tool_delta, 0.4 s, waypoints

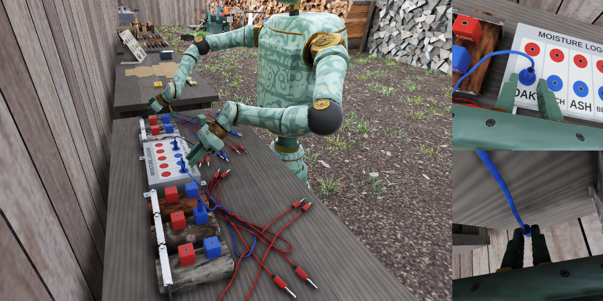R -409 535 1243, -76 65 10, -12 0 -99, 12. L -116 477 737, -68 70 -24, -34 0 94, 28. Base. Camera 578, 0 51 86, 100 0 0

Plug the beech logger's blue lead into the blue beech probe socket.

R445527427528536534488 L527446416500459500500 B500500500
